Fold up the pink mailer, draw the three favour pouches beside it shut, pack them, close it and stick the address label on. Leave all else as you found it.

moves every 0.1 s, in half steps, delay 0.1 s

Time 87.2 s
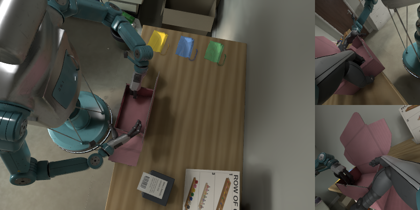C572 R481765315507521597599485496096t515474615i521615619m508619618e385749256 L492773358500600500519500598017t516466622i521437624m504431624e460733439

L501500502t501491498i500507498m500504499
Lt501490497i500507498m500504499
Lt501489497i500507498m500504499
Lt501488497i500507498m500503500
L500500497500500500500t501487496i500507498m500503500
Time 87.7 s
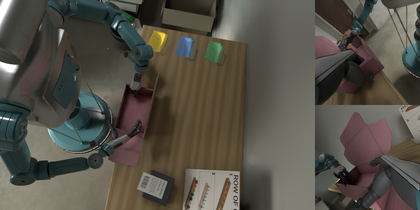C572 R481765315507521597599485496096t515474615i521615619m508619618e385749256 L492773359500600500519500598008t516462622i521442623m504437623e459733439

Lt501486495i499509497m500503499
Lt501484494i499510497m500504499
Lt502483493i499511496
Lt502482493i500512496m500503500
R498500501i500501499m497499500 Lt502480492i500513495m500503499
R495476504t500496498i500506496m497503497 Lt502479492i499514495m500504499
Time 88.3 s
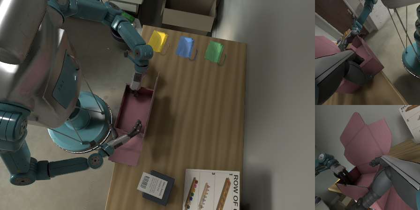C572 R481765315507521597599485496096t515474615i521615619m508619618e385749256 L492773359500600500519500598005t516461623i521443624m504441623e459733439

R495456504500496503500t500492494i500511491m497508493 Lt502478490i499515494
R499452498490490497500t501491493i500513490m498511491 Lt502477490i499517493m500505498
R504462495480484490500t501494493m499508493 Lt503476489i499518492m501506497
R508474494475480487500 Lt503475489i498519492m501507497
R510482493472478483500t500499498
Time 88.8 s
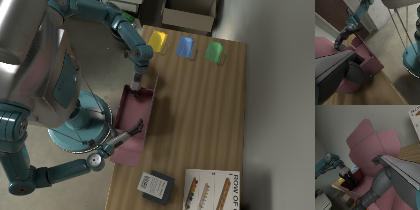C572 R481756315500530595598481505096t515464607i521629608m504629609e388744248 L492773359500600500519500598004t516460623i522442625m504441623e459733439

R508488494471478485500 Lt502474487i497520491m500507497
R508490494471478485500 Lt502473487i496520491m500508497
R508490494471476485500 Lt502472485i496521490
R508492494471476485500
R508492494471478485500
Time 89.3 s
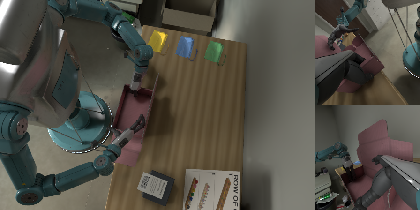C572 R483753313488555583591472531096t515464606i521630607m504630608e399739240 L492773359500600500519500598003t516460623i520442625m505441624e459733439

R508492494472478483500 Lt505471485m500509495
R508492494472478483500
R508492494471478485500
R508492497471478485500
R508492497471478485500
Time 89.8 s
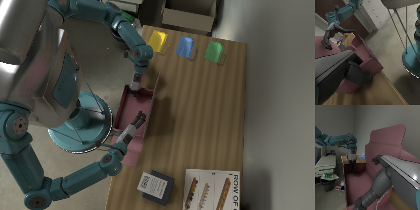C572 R484752310483576563578472556096t515464606i521630607m504630608e410734236 L492773359500600500520500598003t513460623i516443624m504442623e459733439

R508492497471478485500
R506492495471478485500
R505492496472476483500
R505492496472476483500
R506494498471478485500 Lt507472486
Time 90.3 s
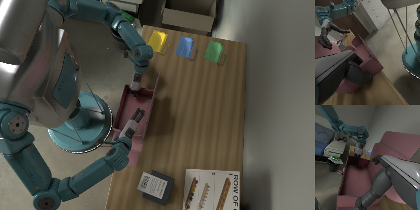C572 R486751308485592537560479577096t515464606i521630607m504630608e420729235 L492773359500600500520500598003t513460623i516442624m504441623e460733439

R508494497471478485500
R505494496471478485500
R505494496471478485500
R505494496469478483500
R505496496473480485500
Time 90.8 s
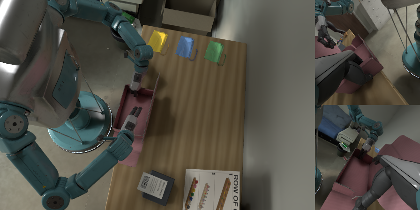C572 R488750306494599509541494591096t515464606i521630607m504630608e429725236 L492773359500600500520500598003t514460623i516443624m504442623e460733439

hold
R500500500496496498500
R500500500
Li503522490m500510495
hold
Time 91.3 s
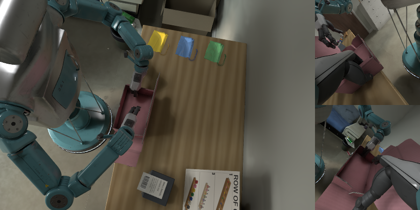C572 R488749306499600500534501594096t515464606i521630607m504630608e432723237 L492773359500600500520500598003t514460623i517443624m504442623e460733439

hold
Li499520491
R498498501
L498502501i496518492
Lt501471485i492515493
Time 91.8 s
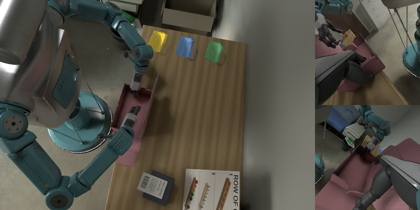C572 R488749306499600500534500594096t515464606i521630607m504630608e432723237 L492773359500600500519500598003t519461623i528444624m504442623e460733439

hold
Lt503472486i498519491
hold
Rt508505505i500501499m500501500
Rt539530511i502506496m500506501 Li502521491m501510495
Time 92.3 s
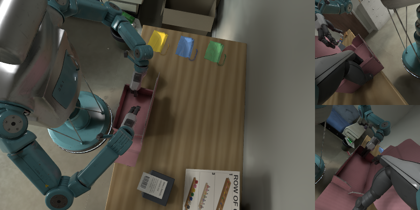C572 R488749306499600500534500594096t516464606i521630607m504630608e432723237 L492773359500600500520500598003t514460623i517443624m503442623e459733439

Rt562563503i503508495m500512500
Rt557592481i504509493m500517497
Rt518601462i504508493m500513496
Rt483580465m501509495
Rt470547478
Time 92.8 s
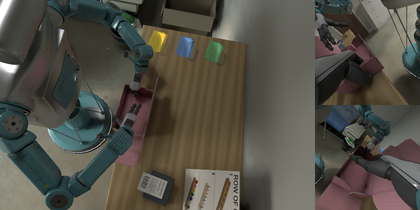C572 R488749306499600500534500594059t585572588i526642598m504650604e432723237 L492773359500600500520500598003t515460623i518443625m503442623e459733439

Rt478519493i500501499
R501502502t488506499
R516510528
R537524562500496500500
R553530586500494500500
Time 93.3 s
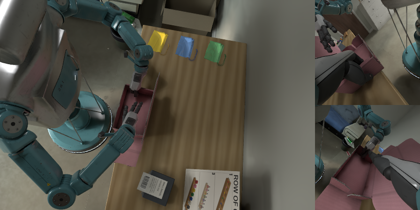C572 R490751309499600500534500594030t556603575i527643597m505653602e434724239 L492773359500600500520500598003t515460623i518443625m503442623e459733439

R556532590t500501500
R549536581500496497500
R538544566 Lt504475489i501520491
R523546540500498500500 Lt502488496i501509497m501504498
R509542516 Lt499500500i498500500m500501500
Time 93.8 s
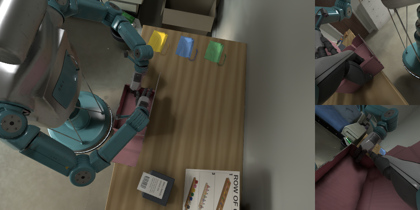C572 R502760330499600500530501595029t556604574i527643597m505653602e447728257 L492773359500600500519500598003t516461623i524443625m503442623e460733439

R500538500 Lm499500500
R498534497
R498536494m500499502
R500542493i500498503m499498503
R500538493494500502500i500497504 Lt500497499i499501500m501501500
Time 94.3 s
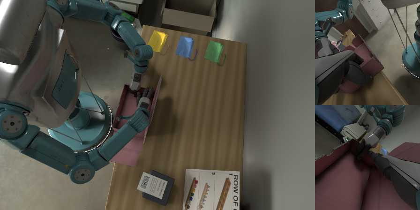C572 R503768331500600503530497595034t555604574i527648591m505658595e445731260 L492773359500600500519500598007t515463624i519442625m502441623e459733439

Ri499493509m499496506 Lt500496499
R497524492i499493509m499493510 Li499502499
Li500503499
Ri499492511m499490512 Lt500495498m500502499
Ri499491511m499490513 Li500503499
Ri499491512m499489513 Lt500495498
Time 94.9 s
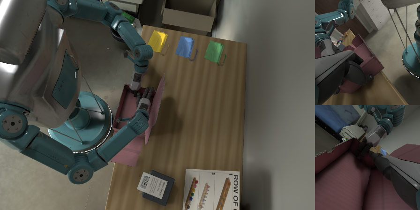C572 R503769331502600506529494595035t555604574i527650589m505659594e444732259 L492773359500600500519500598006t515462623i518441625m503441623e459733439

R496524491i500490512 Lt501500500i503502499m501498501
R495530486i499489513m499488514 Lt501496499i503505499m501499501
R495534484i499487515m499487514 Lt502491497i502508497m501501500
R494534482 Lt502486495i500511496m500503499
Ri500486516m499486515 Lt501488496m500503499
R495532484i500485517m499483518 Li499509497
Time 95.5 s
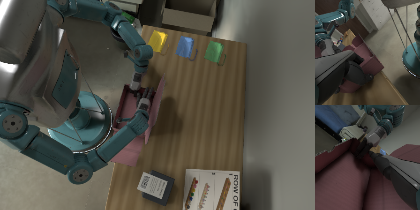C572 R503769331503600507529492595035t555604574i527649589m504658595e443733259 L492773359500600500519500598005t515461623i521442625m504440624e459733439

Ri500484518m499482519 Lt501490497
Ri499483518m499481519 Lt501491497
Ri499482519m499481519 Lt501492498i500508498m500501500
Ri499481519m499483517 Lt501494498i500506498
R494520482i499480519m499483517 Lt501495499
R494504482i499479520m499483517 Lm500501500
R496488485i499480519m499482517 L504500499t502486495i500512495m501504498
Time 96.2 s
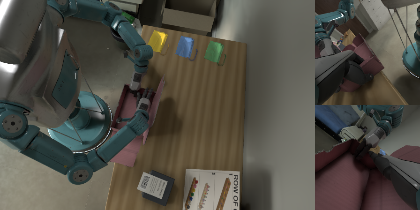C572 R503768331502600507529493595029t555604574i527644595m504651604e443733259 L492773359500600499519501598006t515461623i520442625m504439625e459733439

R497478490i500481516m500486512 L506500498500502500500t504475488i500519492m501509496
R498470494i500484513 L508498497t505471484i499523489m501512494
R499464496i500485511m501498502 L508496497502504499500i498523489m500514494
R499470496i500491506m501503498 Lt506472485i496523489
Ri501502499m501508493
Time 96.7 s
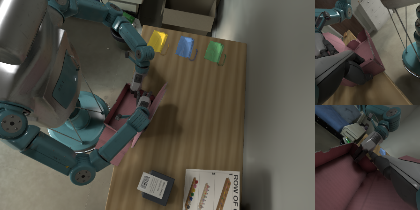C572 R502760329500600501530499595012t555604574i526624613m503639616e447729258 L493772358500600500522500598004t514460623i520443625m505439625e461733438

R500496500i501514490m501512489 Lt507470485i499522490m500511495
Ri501515488m501511489
Ri500511490
Ri500506493
Ri500505495m500501499
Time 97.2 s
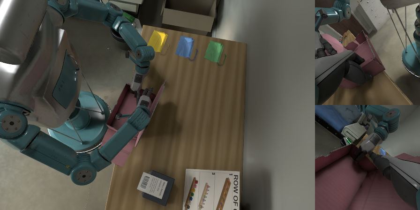C572 R502759329499600500530500595027t555604574i527639601m505653603e448728258 L493772358500600500522500598004t515461623i522444625m504440624e461733438

Ri500503496
hold
hold
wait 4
L498500501
Lt507469484i498522489m501511495
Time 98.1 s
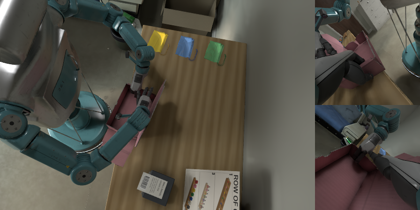C572 R502759329499600500530501595029t555604574i527643597m505653602e448728259 L493772358500600500522500598004t515461623i522444625m504440624e461733438

hold
hold
R501516504
R502530509 Lt506476489i499517492m500508496
R500534507 Lt502492497i499506498m500503499
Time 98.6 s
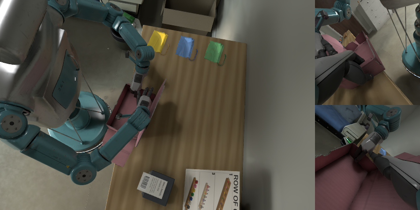C572 R502761330499600500530501595029t555604574i527643597m505653602e448728259 L493772358500600500522500598004t515461623i521444625m505440624e461733438

R501530502 Lt500501500i500499500m500499500
R499530498
R499528496
R499530496i500501500
R498532494i500500501
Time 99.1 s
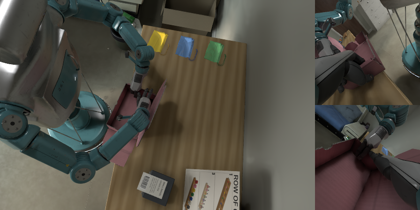C572 R503768330500600501530499595031t555604574i527646593m505654601e446731260 L493772358501600500522500598008t515463624i521441625m505439625e461733438

R498526494i500497504 Li500502499m499500500
Lt501495499i499505499m499501500
Lt501491497i499508497m499503499
Ri500492510m499496505 Lt501489496i499508497
Ri500491511 Lt501491497m500503499
Rt501499500i500490512m499495506 Lt501493498i500506498
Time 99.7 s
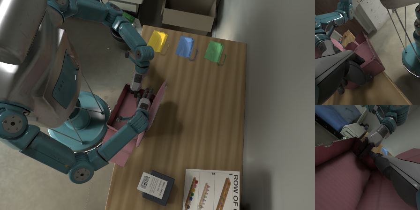C572 R503770331501600503530497595033t555604574i527648591m505656598e444732260 L493772358501600500522500598006t515462623i521443625m504439625e461733438

Ri499490512m499495506
Rt502499500i499489513m499495507 Li500505498
Ri500491511m499495507 Lt501494498m500502499
Rt503499500i500490512m500494507 L504498499t501495499i500504499
Ri500489512m500494506 Lt500496499m500501499
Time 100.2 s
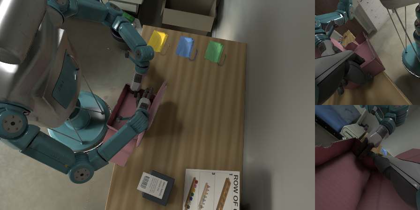C572 R503769331501600504530496595033t555604575i527646593m504656599e444732260 L493772358501600500522500598006t515462623i521442625m504439625e461733438

R497520490i499488513m500495506
Rt502500499i499488513m499494506 Lt500497499i499504499m500501500
Lt500498499
Lt500499500i499503499
Rt501500500 Li500503499
R496524488i499488512m500495505 Lt499500500i500502499m500501499
R495528484i499488513 Lt499501500
R495532481i499487513
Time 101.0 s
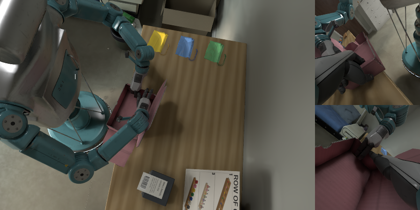C572 R503769331501600504530495595029t555604574i527645595m504652603e444732260 L493772358501600499522500598008t515463624i521441626m504438625e461733438

Rt502499499i499486514 Lt501500500m500501500
Rm500495506 Lt501497499i500504499
Ri499484515 Lt501502501i500501500m500504500
Rt503499500m500495506 Lm500505500
Rt505499500i499484516m500496505 Lt500503501
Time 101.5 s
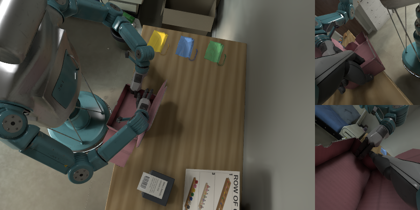C572 R503770331502600505530494595030t555604574i527645594m504653602e444733259 L493772358501600500522500598008t515463624i521441626m504438626e461733438

Rt504499501i500484515 L503500500t500501500m500505499
Rt501499501 Lm501505498
R502502499500500500500i499483516 L502502499500500500500i500502499m501506498
hold
Ri499485513m500496504 Lm500506497
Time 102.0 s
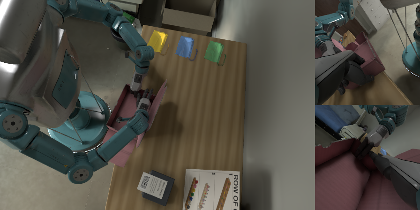C572 R503769331502600507530492595028t556604574i527642598m504652604e443733259 L493772357501600499522501597010t515465624i521441626m504439627e461733438

Ri499489510m500502497
Rt500501500m500504495 Lm500506497
Ri499491508
R499514488492498503500i499490509 Lm500507497
R496528478485496507500t497501500i499491508 L505502506502498503500
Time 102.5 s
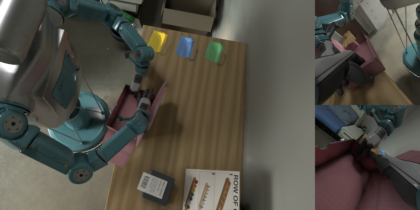C572 R503769332503600508530492595027t556604575i527639601m504653603e443733259 L493772357501600499523501597010t515465624i521441625m504440626e461733438

R493538470479496509500t495502500i499491508
R492538473480496507500t499500500i500490510 L505502506i499501499
Rt502499500 L505502506503498500500m500508496
Ri501486515m500499502 Lm500509496
Li500503500
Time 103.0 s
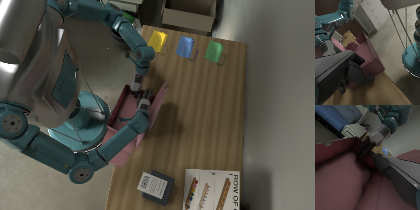C572 R503770330502600503528497596032t554604574i526648591m504656598e444732259 L493772357499600500522500598011t515465624i521440625m504439626e461733437

R494530482t501500500i501485517m501497504 Lm500510496
R491510479i501481520m501496506
R491482474t502500500m501495507 Lt500499500m501508496
R491458472i501482519m501494507 Lt500495500i500501499m501504498
R492444476i502483516 Lm501504499
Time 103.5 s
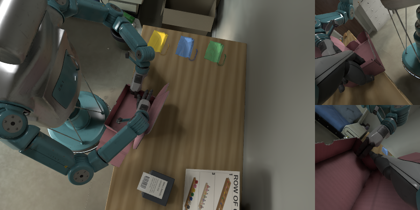C572 R502768328500600501529499596031t554605575i526645595m504655600e444731258 L493772357499600500522501598011t515465624i521440626m503437627e461733437

R492454486t499500500i502484513m500500499 Lt500495500i500501500m500503499
R494478499497496502500t499500500i501494505 Lt501497499i500501500
R499492508500494503500t501500500i500511490 L496502505500498500500t502484494i500510497m500507497
R498496511t501500500i500514487 L492502506500496500500t504472487i499519492m501512495
R498498511500496500500i499512489 L490502507500496500500t504467482i499522489m501514493
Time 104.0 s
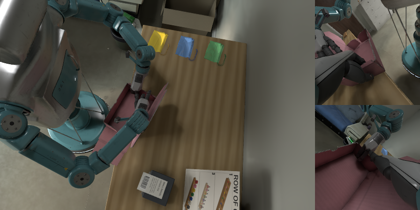C572 R501759326499600498527503596023t555604574i527632608m505653602e447727256 L493772358500600500521500598007t515461624i521442625m504437626e461733438

R497498512500496500500 L490500507500496500500
R497498512500496500500t501500500i500502498 L492500509500496500500t505467482i500522489
R497498512500496500500i500501498 L492500509500494500500m501512495
R498498511500496500500t499500500 L490500507
R497498510500496500500i500501498 L490500507500496500500
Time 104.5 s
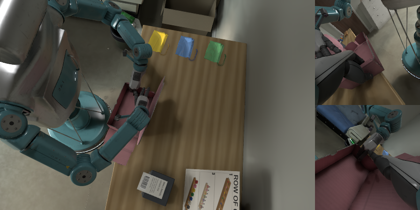C572 R500759329499600498523503597029t557604574i527643598m505653602e448727258 L491772360500600500517500599004t514459624i519442625m504439625e458733441

R497498510500496500500i500502497 L489500508500496500500
R497498512500496500500 L489500508500494500500
Ri500502497
hold
R500500500
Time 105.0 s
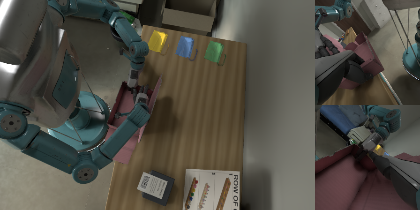C572 R499758332499600497520503598028t555604574i526641600m505653602e449727260 L489772362500600500513500599004t515459624i519442625m505439625e456733444

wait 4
L498500501
L498502501
hold
hold
hold
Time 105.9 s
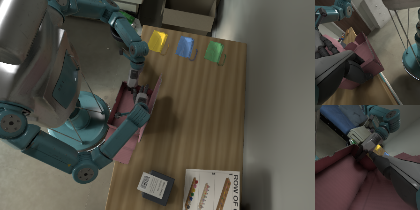C572 R499758332499600497520503598028t555604574i526641600m505653602e449727260 L488772362500600500513500599004t515459624i519442625m505439625e456733444

Rt501500501i500499501
Rt514488507i499493507m499497504
Rt523462524i497483514m499485513
Rt509432540i496478516m499468520
Rt471412543i497478513m500464517
Rt441419527i498484508m500470510
